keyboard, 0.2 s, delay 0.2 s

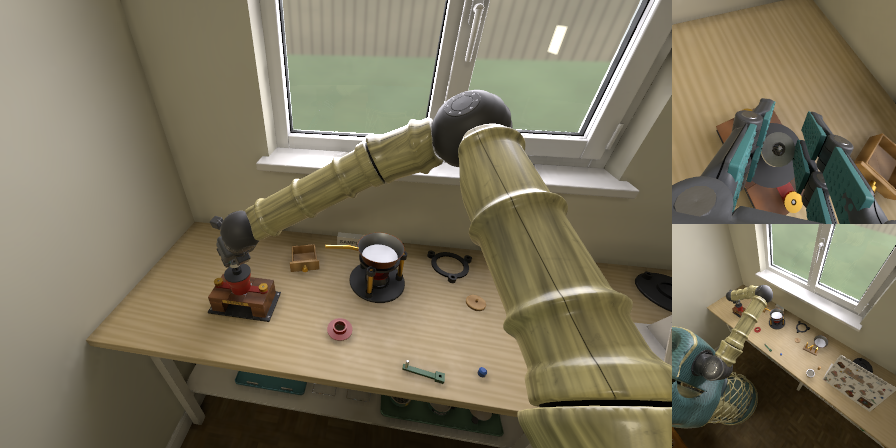R -294 577 644, -38 76 52, 80 0 60, 30. Base. Camera 781, 0 59 81, 100 0 0

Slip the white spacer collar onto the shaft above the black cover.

> f5 x8
